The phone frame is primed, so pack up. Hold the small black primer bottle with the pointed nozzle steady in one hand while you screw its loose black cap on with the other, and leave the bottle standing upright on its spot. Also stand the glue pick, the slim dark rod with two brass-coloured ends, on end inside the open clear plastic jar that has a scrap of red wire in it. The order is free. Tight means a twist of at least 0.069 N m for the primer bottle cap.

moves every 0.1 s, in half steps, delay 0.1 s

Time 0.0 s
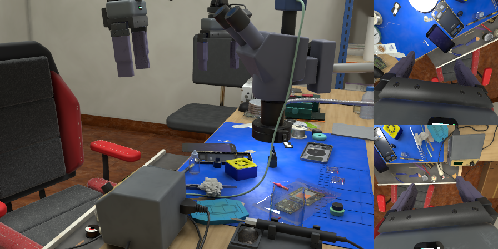C517 R475536456511599497482499402094e402445435 L522548539501600495414498448094e543446605

hold
B502500495
B507498481
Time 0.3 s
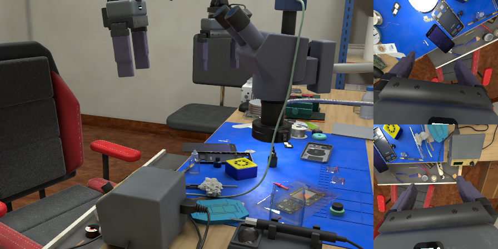C517 R475536455511599497481499402094e402445436 L522548539501600495414498449094e544446604

B513497464
B519495450
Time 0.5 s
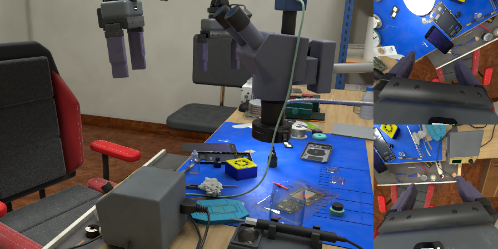C517 R471537452511599496476499403094e397445436 L522548533501600495412498453094e547446597

B523494441
B524494438
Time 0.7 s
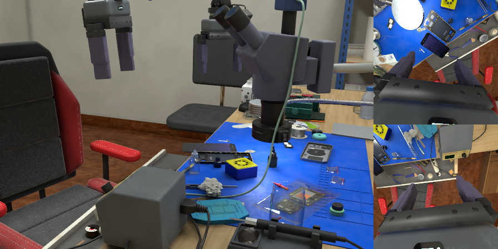C517 R463536446510599495467499405094e388445437 L522548522500600495408498461094e553446583

B522494440
B519495448
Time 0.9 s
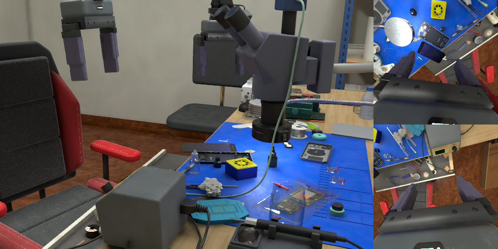C517 R453536440510599494457499410094e379445439 L520548508500600495404498472094e557446569

B514496461
B508498478
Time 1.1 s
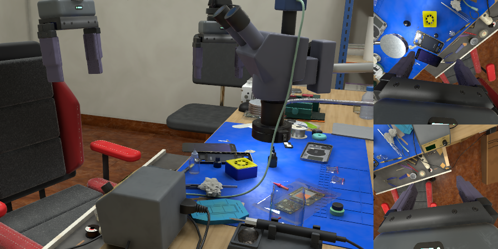C517 R448536437509599494452499412094e373445441 L518548502500600495403498478094e559446559

hold
hold
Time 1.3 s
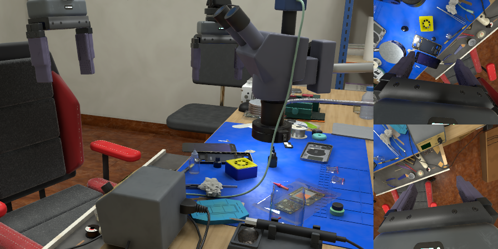C517 R447536437509599494451499413094e372445441 L518548501499600495402498478094e559446557

hold
hold
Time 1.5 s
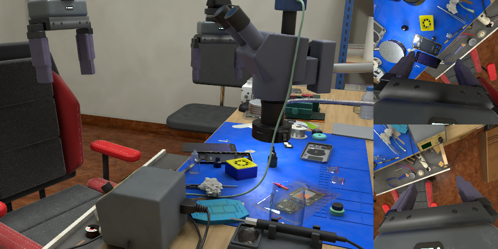C517 R448536438509599494452499412094e372445441 L518548502500600495402498478094e559446557

hold
hold
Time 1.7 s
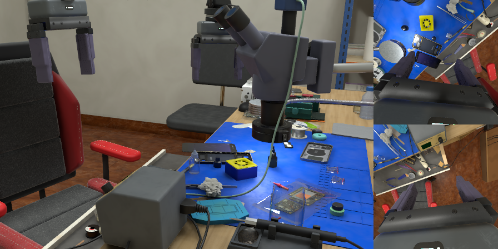C517 R448536437509599494452499412094e372445441 L518548502500600495402498478094e559446557

R514514512502516496496 L500512503493494500495
R531528524506532491487 L500528503486488501485
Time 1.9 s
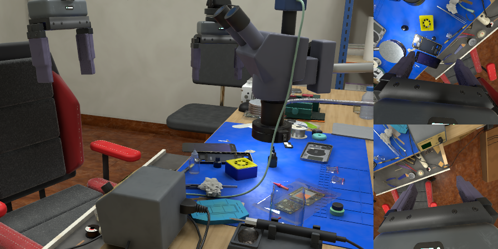C517 R450539439511599494444501417094e372446441 L518550502499600491403497475094e560447558

R549544541510550487500 L502546506480478500500
R563556550515564483477 L501562504474470502471
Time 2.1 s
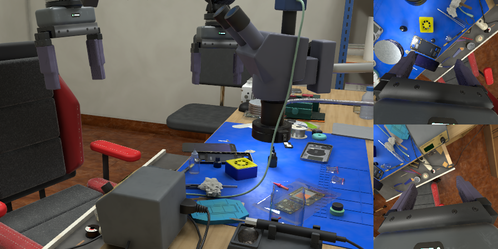C517 R454542442514599495433506426081e375452440 L518554502500599485405496469083e562451562

R571564557522570483500 L501572502472460506500
R575564561526574485490 L503576500473452508486
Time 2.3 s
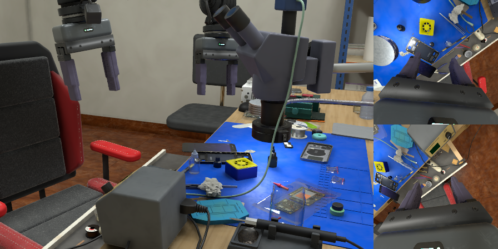C517 R464551450521598500413519455064e378461440 L519564502502596473413488452058e564459567

R575566561531574489500 L505568496484448509500
R573566563537570492487 L507558492497446512487
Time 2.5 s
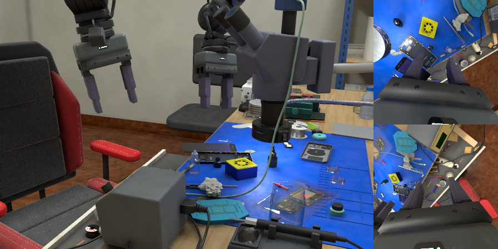C517 R470557456524597504406525476060e383471441 L519569502503595469422483440054e564467570

R573566563544564499500 L507550487508444514500
R571566564552558503485 L507546487519442515488
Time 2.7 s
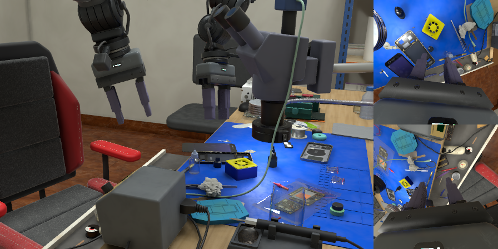C517 R478565463527595514404527505047e388481443 L520575501504596473438481424041e561473569

R571566564554548509500 L507536487527446515500e456530456
R565564561557536515490 L506530488530454513495
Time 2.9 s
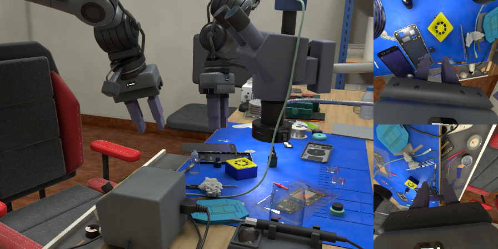C517 R488574472528590533407517533026e395491447 L521580499502599486460489409025e556476565

R554564551548522514500 L506534491527466509500
R539562538537512512500 L504542495521478504500
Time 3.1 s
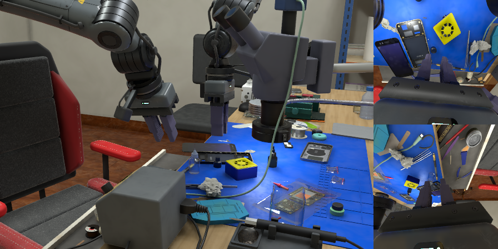C517 R494581477526585546409506541024e404498450 L522585498500600496472497404024e551479560

R521554521522506509500 L499540498511488501500
R509542508508504504500 L500532500
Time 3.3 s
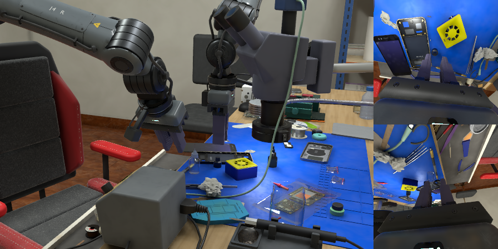C517 R496586479525582551410501543024e411502452 L521588498500600500475500403024e546481557

R501524502 L502516499
L500504500500500500500
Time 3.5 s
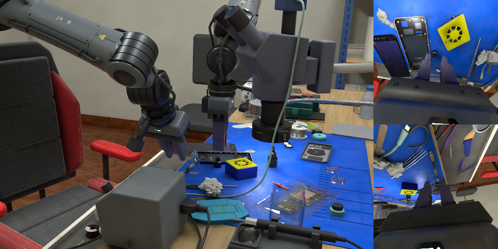C517 R496589480525582552410500544024e412503453 L521590498500600500475500403024e545483557

R500500497
L500500500
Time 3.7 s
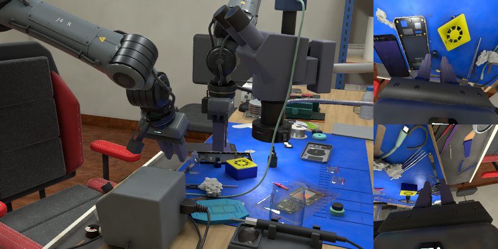C517 R496589479525582551410500544024e412503453 L522590498500600500475500403024e545483557

R500502500 L500502500
R500514500500498500500 L497512502
R499530498500498500497 L495522504
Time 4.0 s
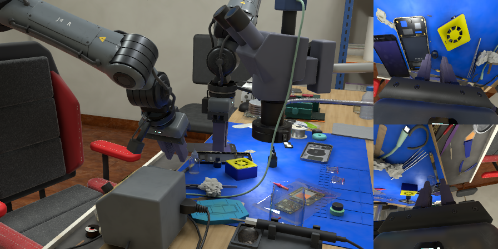C517 R496589479525582551410500544024e413503454 L521591498500600500475500403024e545483557

R500540500 L495530504
R498544501 L497530502500500500497
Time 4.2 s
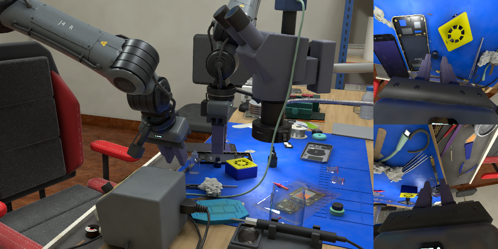C517 R496595479525582552410500543024e414505455 L521595499500600500475500403024e543485557

R500538500 L498526501
R502528499 L500520500
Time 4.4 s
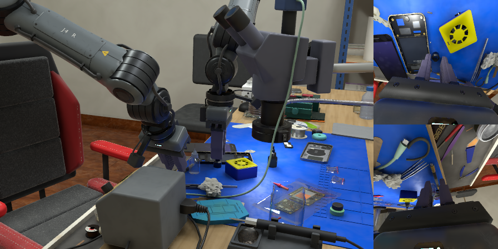C517 R496598479525582552410500543021e416506456 L521597499500600500475500403024e541487556

R499514498 L500512500
R499504498 L500504500
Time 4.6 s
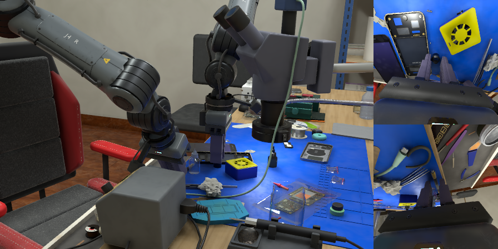C517 R496601479525582552410500543021e417506457 L521599499500600500475500403021e541487556

hold
R500502500500500500480 L500500500500500500478
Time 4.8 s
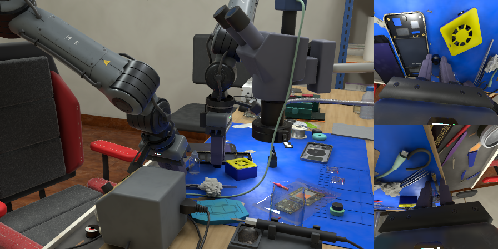C517 R496601479525582552410500543021e417506457 L520599499500600500475500403021e541487556

hold
hold
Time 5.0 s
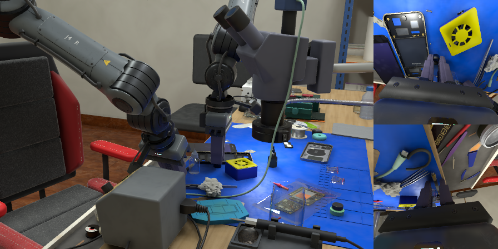C517 R496601479525582552410500543021e417506457 L520599499500600500475500403009e541487556

hold
hold
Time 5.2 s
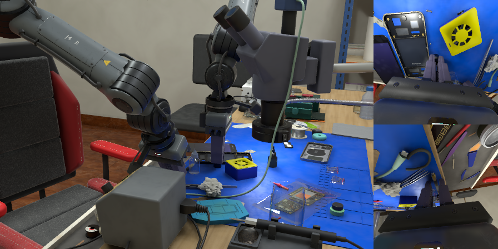C517 R496601479525582552410500543008e417506457 L520599499500600500475500403008e541487556

hold
hold
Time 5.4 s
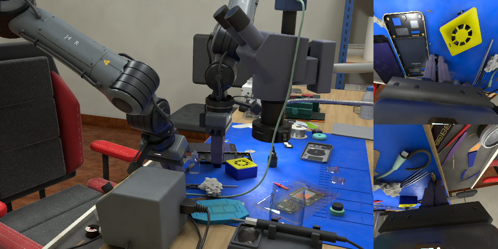C517 R496601479525582552410500543007e417506457 L520599499500600500475500403008e541487556

hold
R501482502499498498500 L501482502
R501462502 L502464506
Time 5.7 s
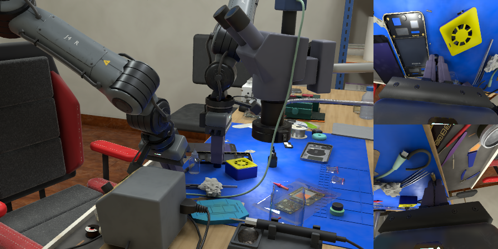C517 R496599479525582552410501543007e416506456 L520598499500600500475500403008e542487556

R498448501498496497500 L507452515500504500500
R499440506492490493500 L510448530500510500500
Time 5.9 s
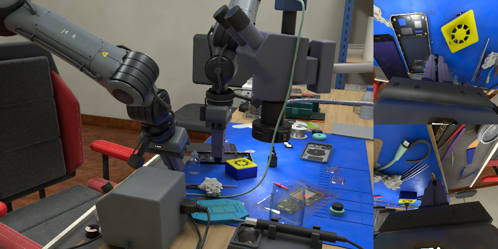C517 R496592479525583550409503541007e413504455 L521591501500600500473500404008e546484558

R500432513485476487500 L519452554500512500500
R501430517477464477500 L524458575503508500500
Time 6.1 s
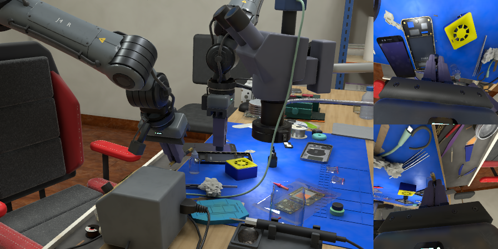C517 R496584481525585547405512530007e410502452 L524586508500600500469500405008e552481563

R506436511471456472500 L530458585503488500500e562472568
R512444499465452471500 L530454588501464502500e560474582
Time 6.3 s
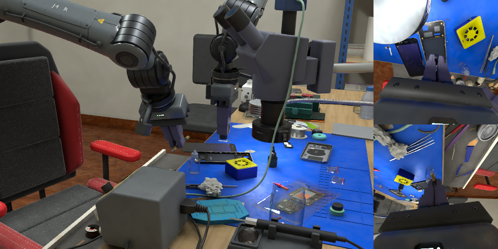C517 R496577482527587541404525510007e407498450 L527581518500600500477500403008e559478571

R530446470463454468500 L532450588500440500500e552482591
R547446439462460466500 L534448587500422500500e544484594
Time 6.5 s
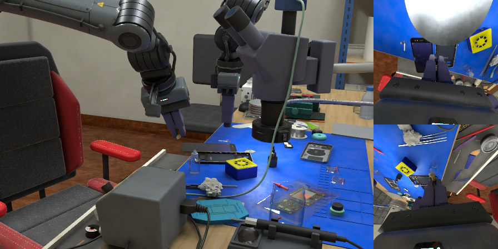C517 R499572479530589535406535494007e406495447 L530576526500600500495500400008e566475581

R554450419463466468500 L534450580500412500500
R560452414463470468500 L534454574502410499500e531470577
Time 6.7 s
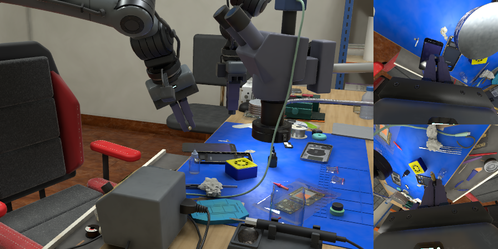C517 R507565468539589525415545472007e407492445 L534569537501600499536499407008e570474592

R566458412463472471500 L531460567503414500500e526462563
R572462410463470471500 L527464558501422502500e523452553
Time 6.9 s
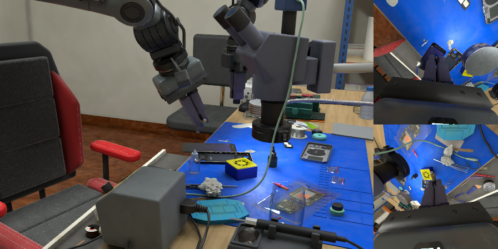C517 R514561458547587517425549456007e408490443 L537565544500600500564500423008e573469600

R576464412459468473500 L520474545501438502500e517462545
R578466415456466476500 L514482532500456500500
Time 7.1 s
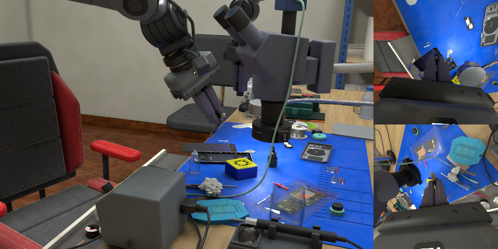C517 R521558450552585512434549443007e411488442 L539562548500600500576500435008e575465605

R579468419456466478500 L507490515500478500500
R580468421453466481500 L502498503
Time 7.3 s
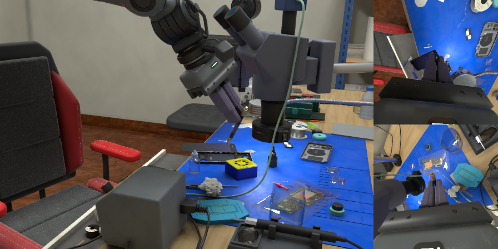C517 R530554441558581505446543427007e415487441 L540561550500600500582500443008e575464608

R583466427449462489500
R582464432448462494500
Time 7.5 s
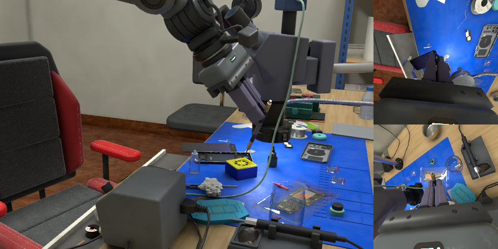C517 R541550431562578496463525410007e422485440 L540561550500600500582500443008e575464608

R576474444453466498500
R562492455460472500500
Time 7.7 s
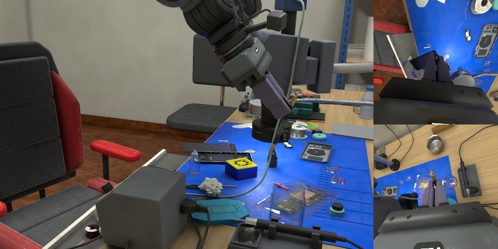C517 R548547426563577492473513405007e430483439 L540561550500600500582500443008e575464608

R539510472473482501500
R519522488487492500500
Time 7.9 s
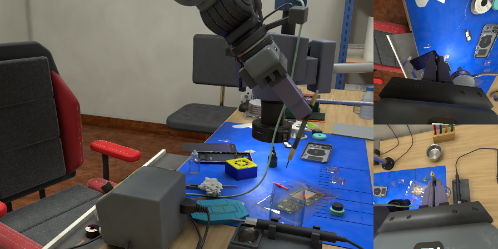C517 R553548423563576488480502402007e435482440 L540561550500600500582500443008e575464608

R505518496496496501500
hold
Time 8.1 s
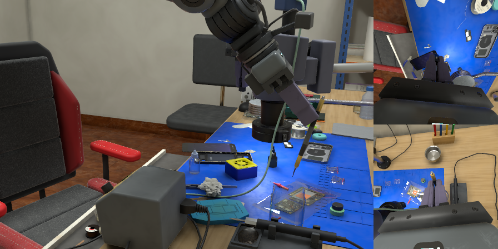C517 R553550422563576488482500402007e436483440 L540561550500600500582500443008e575464608

hold
hold
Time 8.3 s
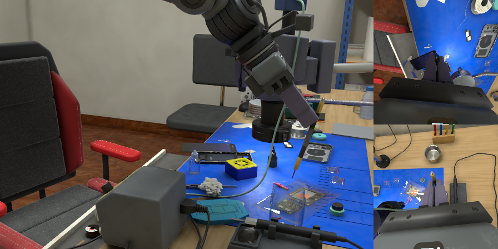C517 R553550422563576488482500402007e436482440 L540561550500600500582500443008e575464608

hold
hold
R499520498500502500500
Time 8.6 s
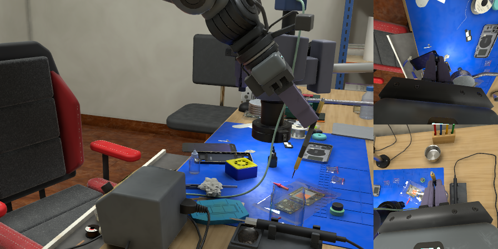C517 R553550422563576488482500402007e436483440 L540561550500600500582500443008e575464608

R497542500
R494556502
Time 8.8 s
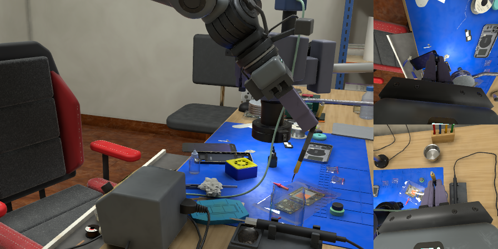C517 R553556422563576488481500402007e436484441 L540561550500600500582500443008e575464608

R492558499
R492556499
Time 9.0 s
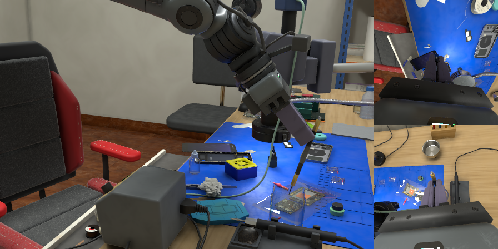C517 R552561422563576488481500402007e437486443 L540561550500600500582500443008e575464608

R491554502
R492546503
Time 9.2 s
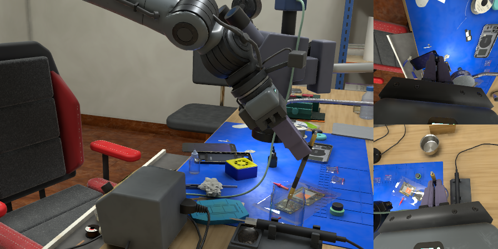C517 R551569422563576488481500402007e437489444 L540561550500600500582500443008e575464608

R493538500
R494532499
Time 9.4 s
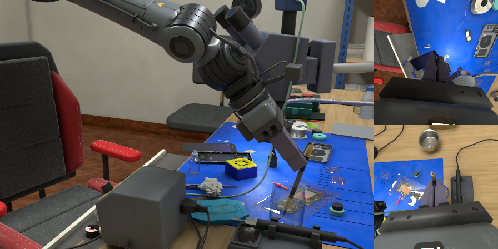C517 R550572422563576487481500402007e438490446 L540561550500600500582500443008e575464608

R497524502500500500519
R498512501
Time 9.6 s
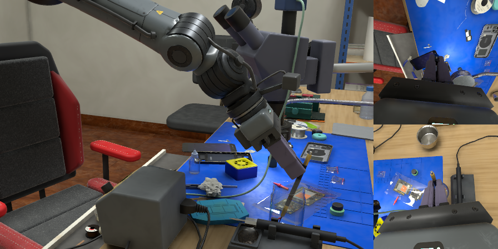C517 R550575422563576487481500402007e438491446 L540561550500600500582500443008e575464608

hold
hold
